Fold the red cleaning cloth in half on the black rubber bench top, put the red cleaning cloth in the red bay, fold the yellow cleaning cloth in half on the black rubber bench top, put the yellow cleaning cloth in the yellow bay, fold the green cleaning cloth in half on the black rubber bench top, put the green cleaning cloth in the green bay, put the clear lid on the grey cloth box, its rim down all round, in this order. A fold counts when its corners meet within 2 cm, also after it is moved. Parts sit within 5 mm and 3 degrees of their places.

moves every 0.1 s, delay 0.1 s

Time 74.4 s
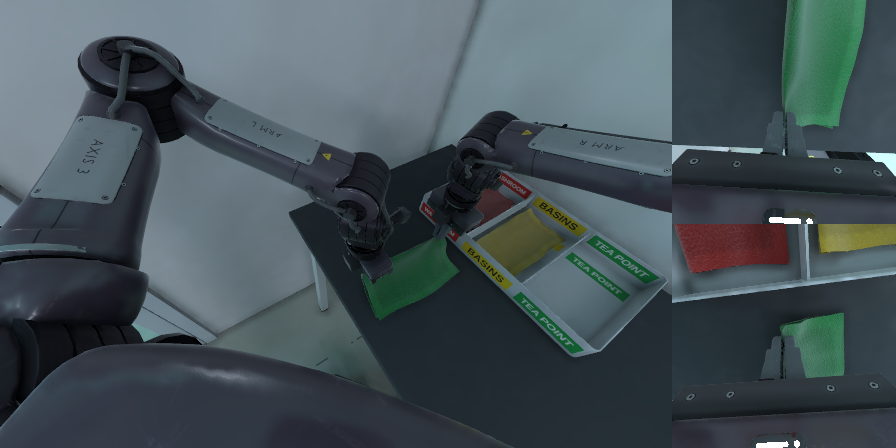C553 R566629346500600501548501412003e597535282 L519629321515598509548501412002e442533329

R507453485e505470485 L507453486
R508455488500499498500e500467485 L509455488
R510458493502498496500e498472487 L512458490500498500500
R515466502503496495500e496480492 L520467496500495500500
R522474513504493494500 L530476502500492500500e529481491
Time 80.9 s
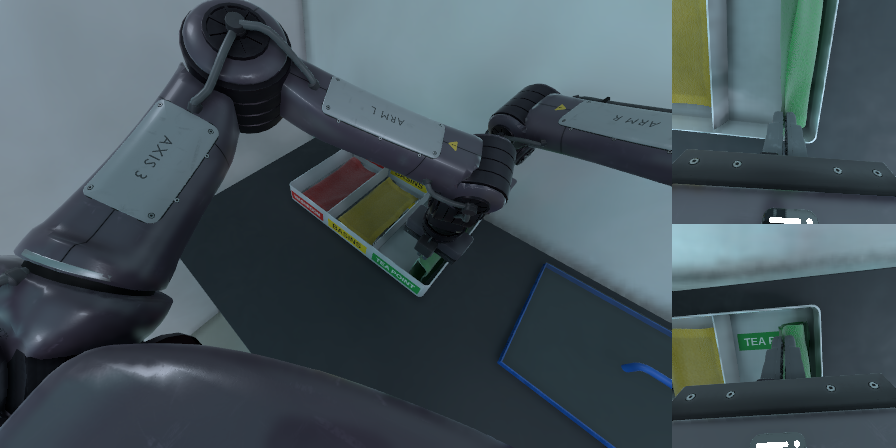C553 R583628369510597523572509431003e593535284 L546628331506598519572509431002e475529323

R476529521506500505500 L476530521505500505500
R478528519506501505500 L478528520505501505500
R480525517505500505513 L480525517505500505513
R484518513505500504500 L484519512505500505500
R489512509504500503500 L488512509504500503500
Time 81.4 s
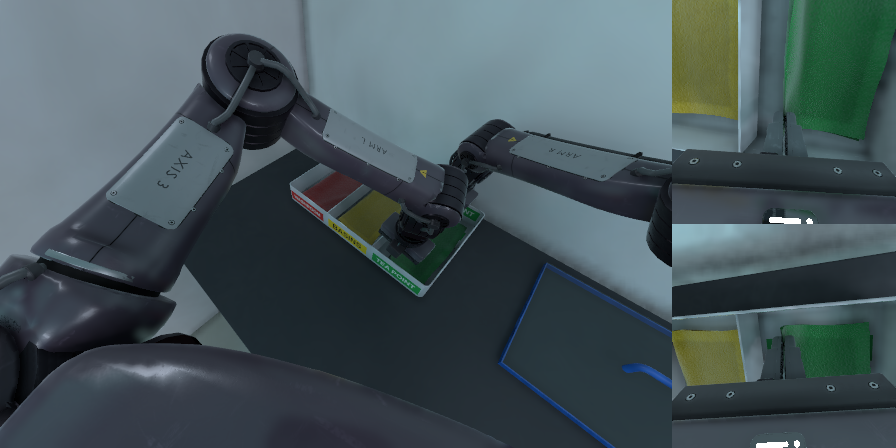C553 R572642379502595532571521432003e588547289 L535643341497596527571522432002e475536324

R493506505 L492507505502500502500e500509502
R495503502501500501500 L495503503e498510503
Le498506502
hold
hold
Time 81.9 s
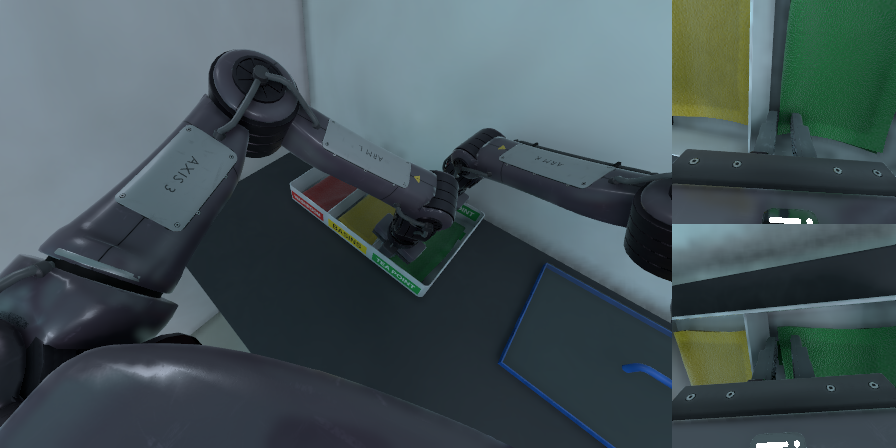C553 R570645381500594534570524433016e587549290 L533645343495596529570524433015e474539326

hold
hold
hold
hold
hold
